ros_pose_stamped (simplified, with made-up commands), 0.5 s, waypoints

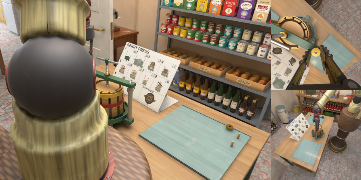R 523 489 269, 0 0 -100, -58 82 0, 31. Base. Camera -144 -268 678, 72 50 -48, 59 -81 4
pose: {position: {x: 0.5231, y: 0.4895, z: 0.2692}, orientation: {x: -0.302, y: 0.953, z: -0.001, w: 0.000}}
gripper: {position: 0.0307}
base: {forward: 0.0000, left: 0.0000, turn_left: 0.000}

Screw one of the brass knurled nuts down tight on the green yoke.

pose: {position: {x: 0.5239, y: 0.4892, z: 0.2699}, orientation: {x: 0.273, y: 0.962, z: -0.001, w: 0.002}}
gripper: {position: 0.0221}
